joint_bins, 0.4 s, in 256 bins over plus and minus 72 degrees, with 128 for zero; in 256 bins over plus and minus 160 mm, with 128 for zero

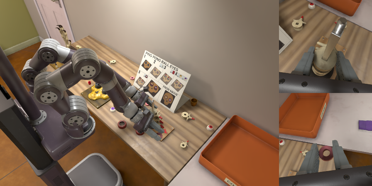R joints 26 -19 73 111 -126 43 -16, 304 -448 271, 27 -75 -60, -94 -35 1, 32. L joints -38 47 60 38 115 26 43, 471 -251 132, 28 -73 -63, -93 -36 0, 49. Torso joints 799. Base. Camera -108 -793 1093, 47 52 -71, 71 -70 -5

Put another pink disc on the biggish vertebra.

128 128 128 128 128 128 128 75 128 129 128 127 128 129 128 170 128 128 128 128
